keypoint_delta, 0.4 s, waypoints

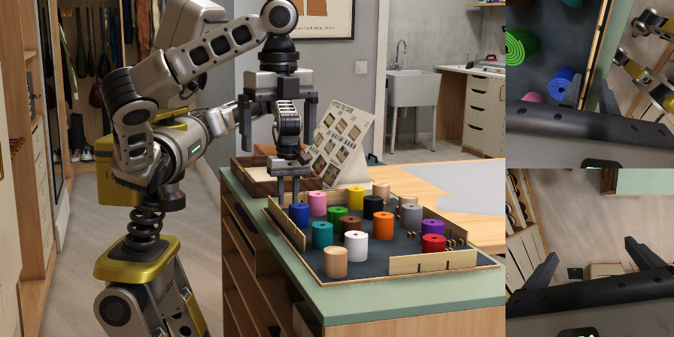R 43 212 1031, 0 100 0, 90 0 43, 110. L 93 494 1607, -1 100 0, -98 -1 -22, 28. Base. Camera 602, 0 24 97, 100 1 0

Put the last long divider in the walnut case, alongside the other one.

R500500500 L501568501502500496502499496 B500500500
